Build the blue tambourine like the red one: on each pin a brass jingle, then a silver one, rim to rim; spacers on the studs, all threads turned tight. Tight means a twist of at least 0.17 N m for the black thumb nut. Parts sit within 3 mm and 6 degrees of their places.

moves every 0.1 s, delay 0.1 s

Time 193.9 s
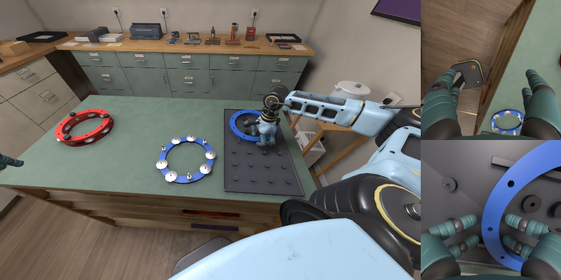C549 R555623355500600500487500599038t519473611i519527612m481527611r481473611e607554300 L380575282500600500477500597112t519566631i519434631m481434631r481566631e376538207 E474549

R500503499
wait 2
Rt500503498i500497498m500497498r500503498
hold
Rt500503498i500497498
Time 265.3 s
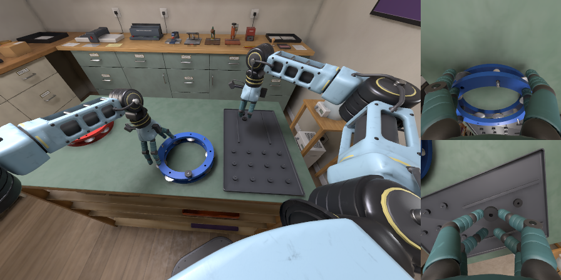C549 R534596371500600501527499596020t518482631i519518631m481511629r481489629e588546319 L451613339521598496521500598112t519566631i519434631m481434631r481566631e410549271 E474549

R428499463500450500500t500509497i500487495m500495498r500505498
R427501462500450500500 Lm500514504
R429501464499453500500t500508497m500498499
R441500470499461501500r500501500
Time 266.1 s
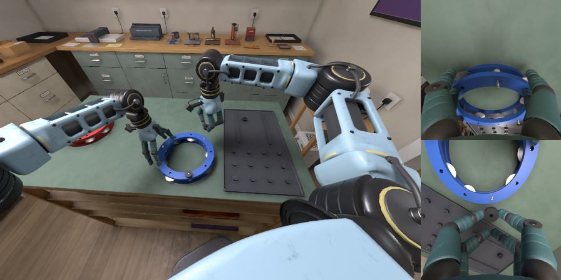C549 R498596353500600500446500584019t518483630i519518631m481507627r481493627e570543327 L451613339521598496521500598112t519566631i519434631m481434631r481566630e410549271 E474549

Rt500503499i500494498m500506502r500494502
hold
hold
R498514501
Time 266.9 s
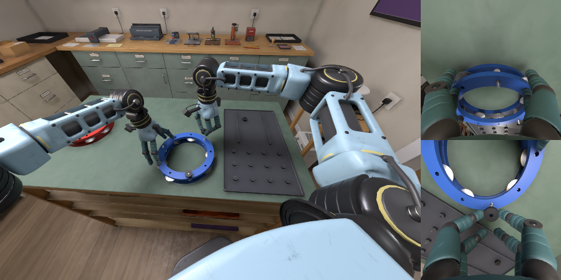C549 R497603353500600500445500584020t518482630i519519631m481513629r481487629e569546328 L451613339521598496521500598112t519566631i519434631m481434631r481566631e410549271 E474549

hold
hold
hold
hold
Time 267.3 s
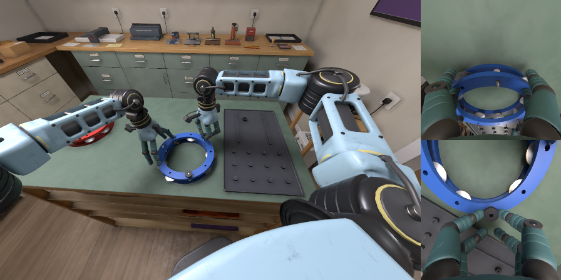C549 R497607353500600500445500584020t518482630i519519631m481513629r481487629e569546328 L451613339521598496521500598112t519566631i519434631m481434631r481566631e410549271 E474549

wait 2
R499501500501499500500
R499503500
R499506500
R500508500500500500500
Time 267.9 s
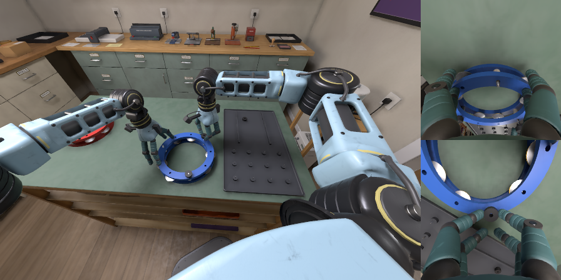C549 R497608353500600501444499583020t518482630i519519631m481513629r481487629e569547328 L451613339521598496521500598112t519566631i519434631m481434631r481566631e410549271 E474549

R500508500
R500508501
hold
Lr500490504
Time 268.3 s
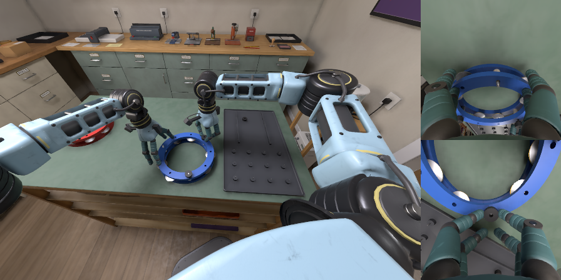C549 R497610353500600500445499583020t518482630i519519631m481513629r481487629e569548328 L451613339521598496521500598112t519566631i519434631m481434631r481566631e410549271 E474549

hold
hold
R499501500500502500500t500505499i500491498m500498500r500502500
R500501499500507500500i500491497r500502499
R501501496500527500500m500497499
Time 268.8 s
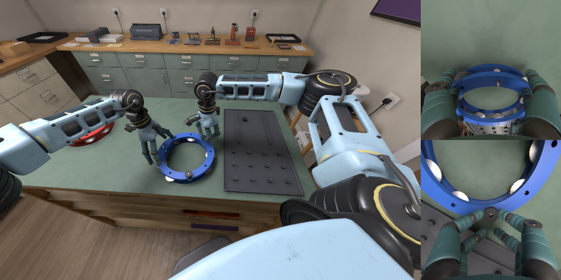C549 R497610353500600501446499584020t518482631i519518631m481512629r481488629e569548328 L451613339521598496521500598112t519566631i519434631m481434631r481566631e410549271 E474549

R502501492500549500500t500506498r500502499
R502501489500568500500
R500501487500576500500t500506498i500489496m500498499r500503499
R498500487499580500500t500507498i500486496m500496499r500504499e500498500
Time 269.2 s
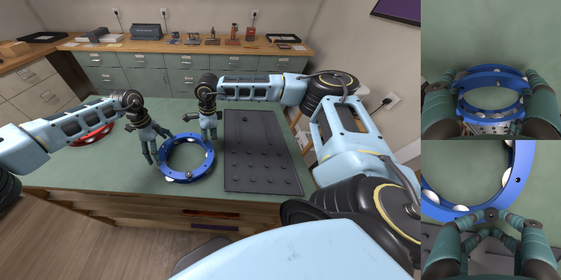C549 R497610351500600501503499600019t518483630i519519631m481510628r481490628e570548328 L451613339521598496521500598112t519566631i519434631m481434631r481566631e410549271 E474549

R496500488499581501500t500508498i500483494m500494498r500506498e499496500 Lr500489503
R493500489499581501500t500508497i500481493m500494497r500506497e495495501
R491501490500581500500t500510496i500479492m500494497r500507497 Lm500514505
R489501492500581500500i500479491m500494497 Lr500490503
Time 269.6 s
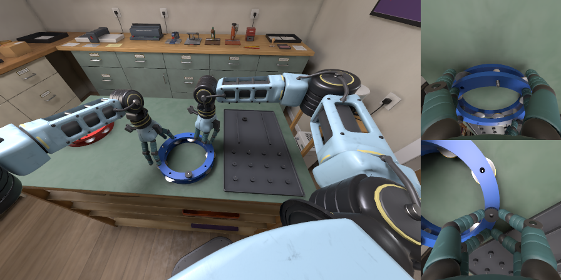C549 R496611348499600501571500570019t518484630i519519631m481506627r481493627e570547327 L451613339521598496521499598112t519566631i519434631m481433631r481566631e410549271 E474549

R487500494500581500500r500506497
R486500496500581501500
R486500499499580501500e486497503
R486500502499580501500
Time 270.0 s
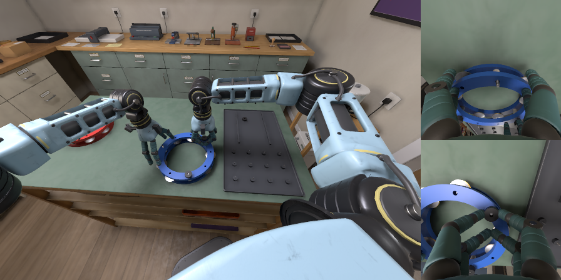C549 R493611346500600501600500491018t518484630i519518631m481506627r481494627e567547328 L451613339521598496521499598112t519566631i519434631m481433631r481566631e410549271 E474549

R487500505499581501500
R489500508500581500500 Lm500515505
R491500509500581500500 Lr500491503
R493500511500581500500e491496501
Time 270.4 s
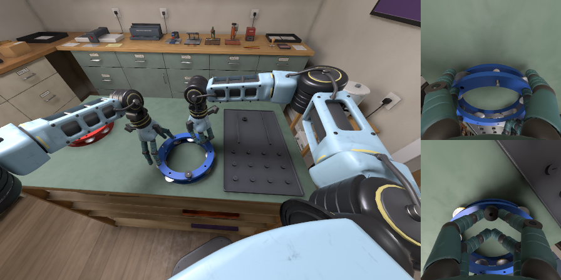C549 R489611348500600500558500418018t518484630i519518630m481506627r481494627e563546329 L451613339521598496521500598112t519566631i519434631m481433631r481566631e410549271 E474549

R496500511500581500500
R498500512500581500500 Lm500516504
R501500512500581500500t500512496i500482493
R504500511500581501500
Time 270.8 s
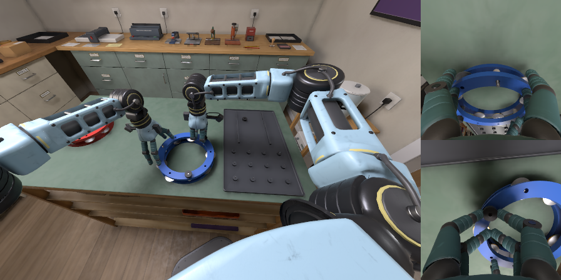C549 R489611352500600500475500403017t518482630i519516630m481506627r481494627e561545329 L451613339521598496521500598112t519566631i519434631m481434631r481566631e410549271 E474549

R506500510500581501500
R508500507500581501500e505496499
R509500505500577500500
R507500503500557500500 Lr500490504
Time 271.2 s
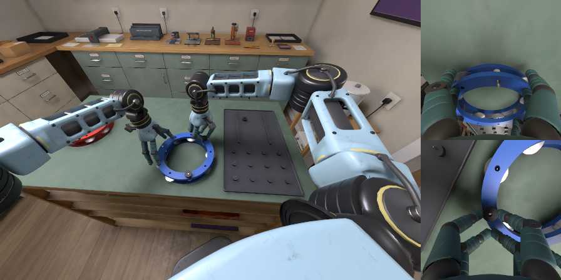C549 R491611355500600500410500456017t518482630i519516630m481506627r481494627e562545329 L451613339521598496521500598112t519566631i519434631m481434631r481566631e410549271 E474549

R503500501500534500500 L499510499
hold
R499500500
Lm500515505
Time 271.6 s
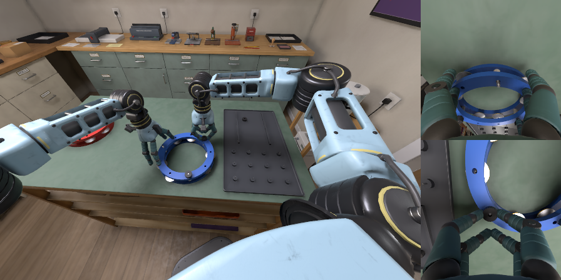C549 R493611355500600500400500495017t518482630i519516630m481506627r481494627e563544329 L451614339521598496521500598112t519566631i519434631m481434631r481566631e410549271 E474549

hold
Rt500510497i500487495m500496498r500504498
Rt500503499i500496498m500498499r500501499
R498500500500498500500t500499500i500501500m500501500r500499500
R498500500500497500500t500497500i500503500m500503500r500497500
R497501500500492500500t500497500i500503500m500504500r500497500
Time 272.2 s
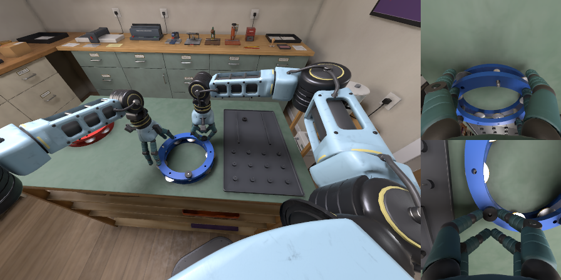C549 R493611355500600500400500494021t518480631i519517630m481507627r481493627e563544329 L451614339521598496521500598112t519566631i519434631m481434631r481566631e410549271 E474549

R494501499500473500500
R491501498500450500500
R490500495500432500500
R490500493500424500500
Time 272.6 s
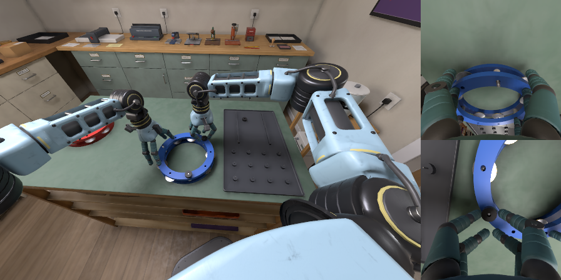C549 R491611355500600500411500455026t518478631i519520630m481510627r481490627e562545329 L451614339521598496521500598112t519566631i519434631m481434631r481566631e410549271 E474549

R491500491500421500500e494501501
R493500489500420500500t500501500i500501500m500505502r500494502e495501501
R495500488500419500500m500507503r500492503e499500500 Lr500489503
R498500488500419500500e501501500
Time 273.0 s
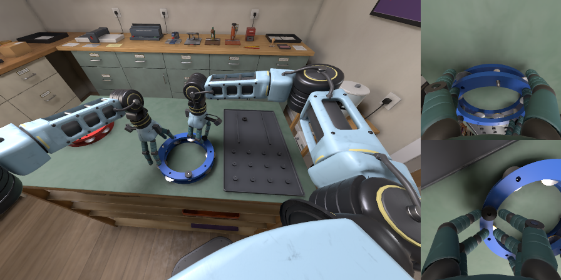C549 R488611352500600500476500403026t518478631i519521630m481514628r481486628e561545329 L451613339521598496521500598112t519566631i519434631m481434631r481566631e410549271 E474549

R501500488501419500500
R503500488501420500500t501500500i500501500m500504501r500497501
R506500489500420500500r500497501
R508501491500420499500m500504501r500497501
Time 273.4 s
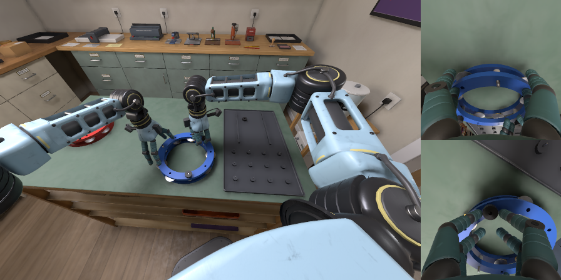C549 R489611348499600501558501419026t518479631i519521630m481518630r481482630e563546329 L451613339521598496521500598112t519566631i519434631m481434631r481566631e410549271 E474549

R510501493500419499500t500499500r500497501 Lr500489504
R511501495500419499500e510501498
R512500498500419500500r500498500e512499497
R512500501500419500500m500501500
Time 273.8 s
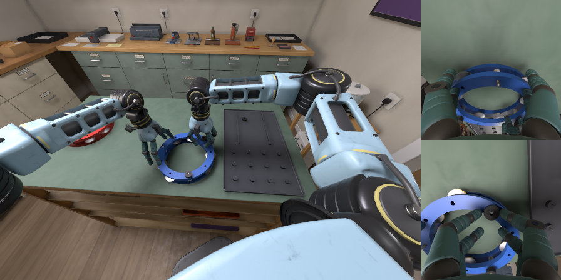C549 R492611346500600500598500481027t519478631i519522631m481521631r481479631e565547329 L451613339521598496521500598112t519566631i519434631m481434631r481566631e410549271 E474549

R512500504500419500500r500499500
R511500506500419500500
R509500508500419499500
R507500510500419499500
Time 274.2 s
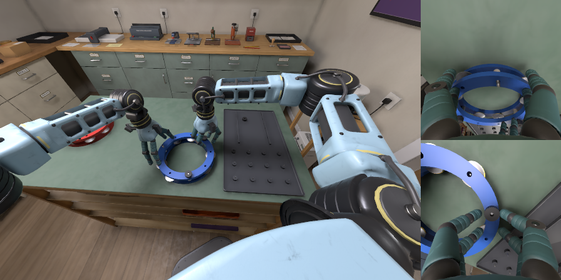C549 R496611347499600500578500563028t519478631i519522631m481522631r481478631e569547328 L451613339521598496521500598112t519566631i519434631m481434631r481566631e410549271 E474549

R504500512500419499500e500500500
R502501513500419500500e500500500
R499500513500419500500e496499501
R496501512500419500500
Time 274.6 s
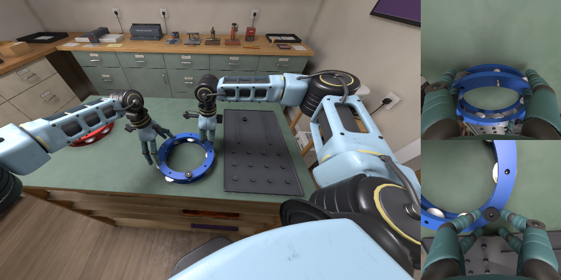C549 R497611351500600500502500600028t519478631i519522631m481522631r481478631e570548328 L451613339521598496521500598112t519566631i519434631m481434631r481566631e410549271 E474549

R494500511500419500500
R492500510500424500500
R494500507501444500500 Lr500488504
R496500504501467500500
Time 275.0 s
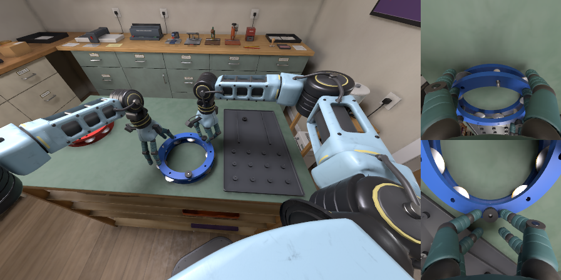C549 R496611354500600500427500568028t519478631i519522631m481522631r481478631e568548328 L451613339521598496521500598112t519566631i519434631m481434631r481566631e410549271 E474549

hold
hold
hold
hold
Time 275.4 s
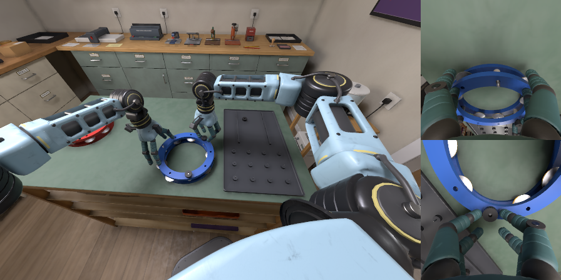C549 R495611355499600501415499552028t519478631i519522631m481522631r481478631e567549328 L451613339521598496521500598112t519566631i519434631m481434631r481566631e410549271 E474549

R500501500t500504500i500496500m500496500r500504500
R500502501500501500500
R501502501500503500500t500504500r500504500
R501501500500508500500t500499500i500496500m500496500r500504500
R503501497499528500500t500501500i500498500m500499500r500502500 Lr500488505
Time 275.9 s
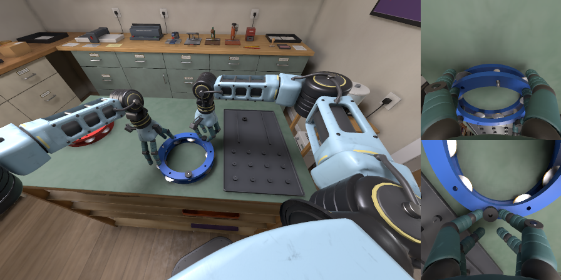C549 R496611355499600501416499555022t519481631i519519631m481518631r481482631e567549328 L451613339521598496521500598112t519566631i519434631m481434631r481566631e410549271 E474549

R505501494499550500500t500506499i500492498m500493498r500507498e506496498
R506501491499567500500t500510497i500488495m500489496r500512495
R505500489500576500500t500510496i500485494m500486494r500514494 Lr500488504
R503500488500579500500t500510496i500483493m500488495r500512495
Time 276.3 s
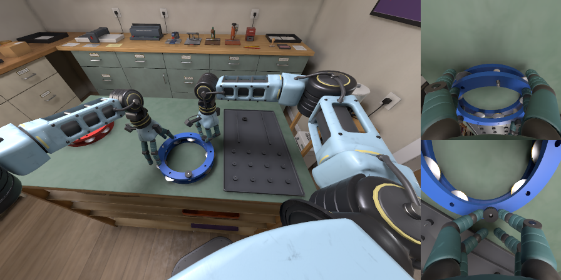C549 R497611353499600500461500592018t518483630i519517630m481508627r481492627e569548328 L451613339521598496521499598112t519566631i519434631m481434631r481566632e410549271 E474549

R500500488500581500500t500510496i500482493
R497500488500581500500
R495500488499581500500e499496500 Lr500488503
R492500489499581500500
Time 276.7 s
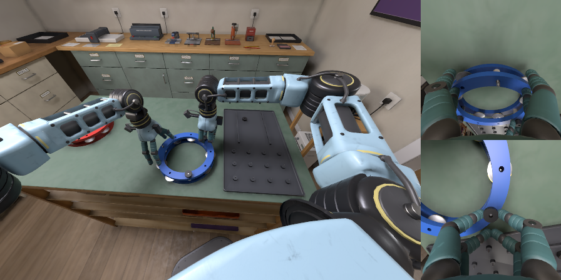C549 R497611349500600501545499589017t518483630i519517630m481506627r481494627e570548327 L451613339521598496521499598112t519566631i519434631m481434631r481566632e410549271 E474549

R490500491500581500500
R488500493500581500500
R487500495500581500500
R487500498500581501500
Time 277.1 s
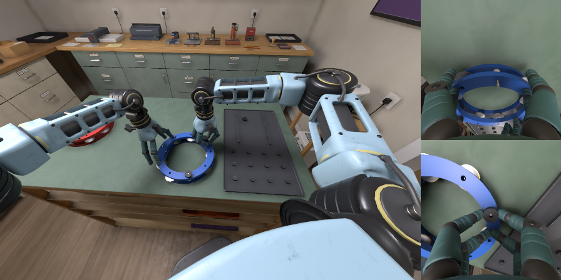C549 R495611347500600500594500533017t518483630i519517630m481506627r481494627e568547328 L451613339521598496521500598112t519566631i519434631m481434631r481566631e410549271 E474549

R486500501500581501500e487497503
R487500503500581500500e486497503 Lm500516505
R488500506500581500500e488494502
R490500508500581500500
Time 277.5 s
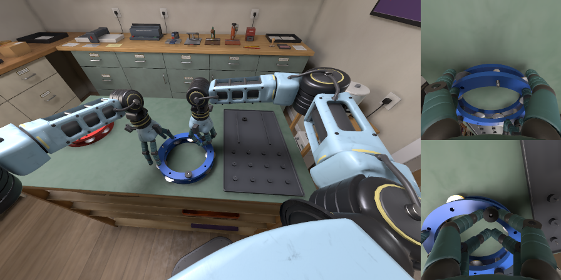C549 R491612347500600500580500440017t518483630i519517630m481506627r481494627e564547329 L451613339521598496521500598112t519566631i519434631m481433631r481566631e410549271 E474549

R491500510500581500500
R494500511500581500500
R496500512500581500500
R499500513501581500500
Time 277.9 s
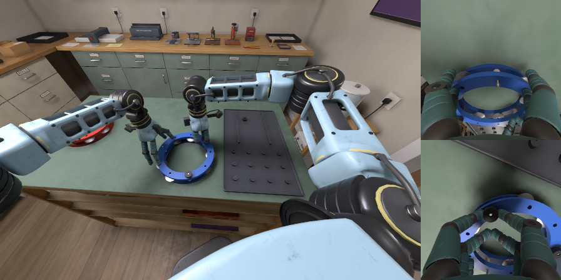C549 R489611350500600500506500400017t518483630i519517630m481506627r481494627e561546329 L451613339521598496521500598112t519566631i519434631m481434631r481566631e410549271 E474549

R502500513501581500500 Lm500517505
R505500511501581500500e502495499 Lr500489504
R507500510500581501500
R509500508500581501500
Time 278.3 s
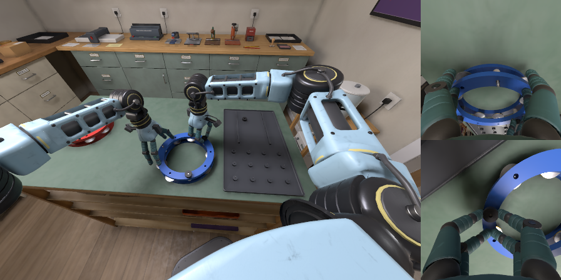C549 R490612354500600500428500431017t518483630i519517630m481506627r481494627e561545329 L451613339521598496521500598112t519566631i519434631m481434631r481566631e410549271 E474549

R510500506500577500500
R507500504500557500500
R504500502500534500500
Lm500516504
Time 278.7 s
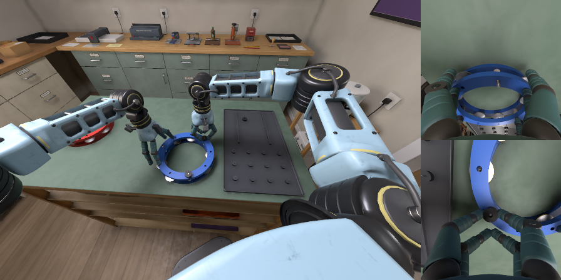C549 R493611356500600500400500492017t518483630i519516630m481506627r481494627e564545329 L451613339521598496521500598112t519566631i519434631m481434631r481566631e410549271 E474549

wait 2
Lr500488504
Rt500508497i500487495m500496498r500504498
Rt500503499i500496498m500499499r500501499 Lm500516505r500487504
R499499501500499500500t500499500i500501500m500501500r500499500
R499499501500497500500t500497500i500503500m500503500r500497500
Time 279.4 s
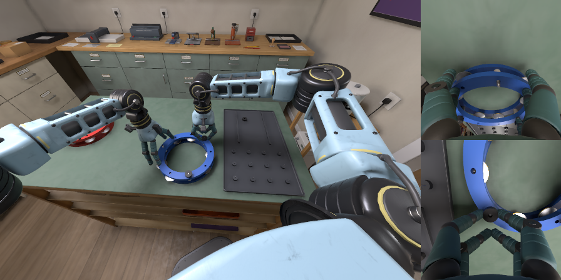C549 R493611356499600501400499496019t518482630i519517630m481507627r481494627e564545329 L451613339521598496521500598112t519566631i519434631m481434631r481566631e410549271 E474549

R498499500500492500500t500497500i500503500m500503500r500497500
R495500499500472499500r500497500
R492500497500450499500m500506501r500493501
R490500495500432499500i500502501m500509503r500491503
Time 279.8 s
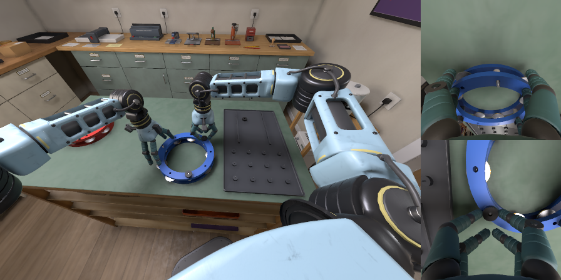C549 R492611356500600501402500481025t518479630i519520630m481510627r481491627e563545329 L451613339521598496521499598112t519566631i519434631m481434631r481566631e410549271 E474549

R489500493500424500500m500509503r500490503e491501502
R491500491500421500500t500499501m500508503r500492503e494500501
R493501489500420500500i500501500e495500501
R495501488500419500500r500497501 Lr500488503
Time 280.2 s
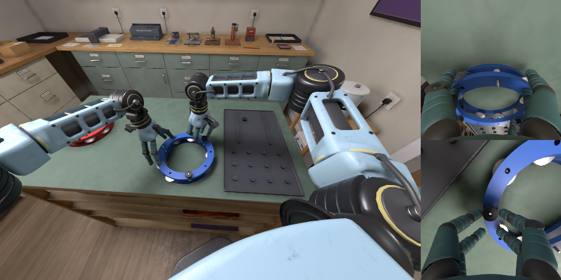C549 R489611353500600500445500416027t518478631i519522631m481519630r481481630e561545329 L451613339521598496521499598112t519566631i519434631m481434631r481566631e410549271 E474549

R498500487500419500500m500502501
R501500488500419500500
R503500488500419500500r500499500 Lm500517506
R506500489500419500500
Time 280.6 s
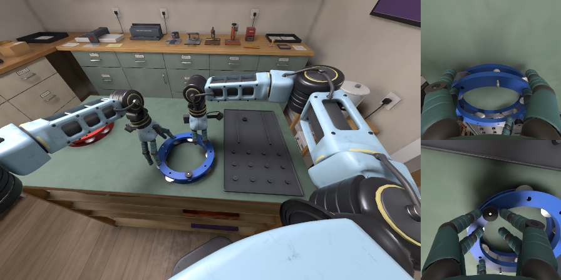C549 R489611350500600500529500404028t518478631i519522631m481522631r481479631e562546329 L451613339521598496521500598112t519566631i519434631m481434631r481566631e410549271 E474549

R508500491500420499500e510500498
R510500493500420500500e510500498 Lr500488504
R511500495500420500500e512498497 Lm500517505
R512500498500419500500 Lr500488505
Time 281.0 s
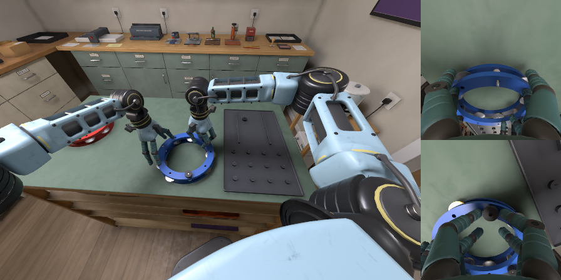C549 R491611347500600500587500450028t518478631i519522631m481522631r481478631e565547329 L451613339521598495521500598112t519566631i519434631m481434632r481566631e410549271 E474549

R512500501500419500500
R512501504500419500500 Lr500487505
R511501506500419500500
R509501508500419500500 Lm500516504
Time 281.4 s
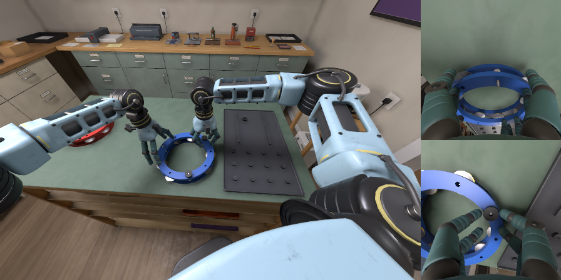C549 R495611347500600500590500544028t518478631i519522631m481522631r481478631e569547328 L451613339521598496521500598112t519566631i519434631m481434632r481566631e410549271 E474549

R507500510501419500500e504502499
R504500511501419500500e500500500 Lr500487504
R502500513500419500500e497499501
R499500513500419499500
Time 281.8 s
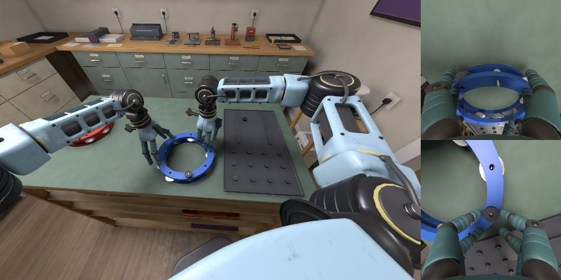C549 R498611350499600500524500597028t518478631i519522631m481522631r481478631e570548328 L451613339521598496521500598112t519566631i519434631m481434631r481566631e410549271 E474549

R497500512500419499500
R494501511500419500500
R492500510500423500500
R493500507500443500500
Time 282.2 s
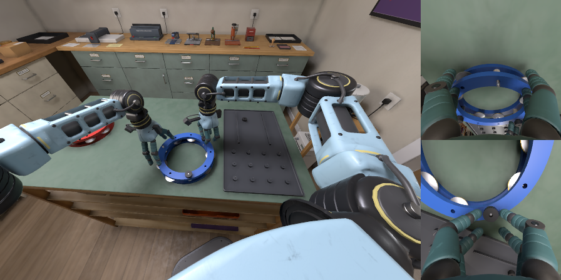C549 R497612353500600500451500587028t518478631i519522631m481522631r481478631e569549328 L451614339521598496521500598112t519566631i519434631m481434631r481566631e410549271 E474549

hold
hold
Lr500487503
hold
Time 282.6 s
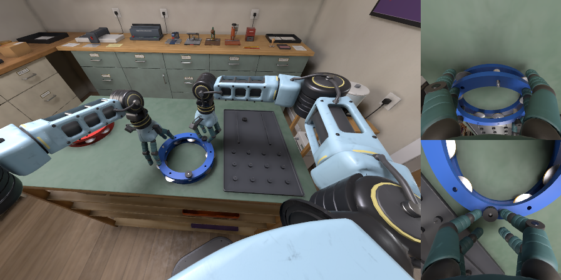C549 R496612355500600500415500553028t518478631i519522631m481522631r481478631e567550329 L451614339521598496521500598112t519566631i519434631m481434631r481566631e410549271 E474549

hold
R500500500t500506500i500495500m500494500r500504500
R500500500500501500500 Lr500487504
R500500500500502500500t500506500i500495500r500504500
